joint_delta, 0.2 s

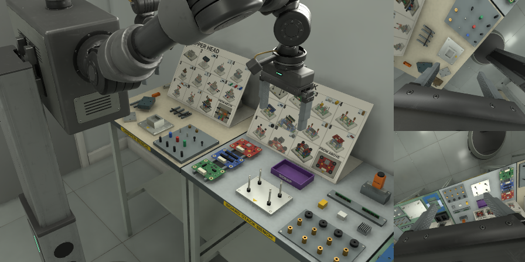R joints -6 125 9 120 -72 31 129, 359 -505 1313, 0 0 -100, 0 100 0, 110. L joints 112 29 -126 129 -59 1 -55, 411 220 1121, -1 0 -100, -86 -51 1, 89. Torso joints 929. Base. Camera -247 -1032 1774, 48 69 -54, 82 -58 -1

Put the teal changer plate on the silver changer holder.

R500501500499499501499500 L443560502458475463583500 B500500500
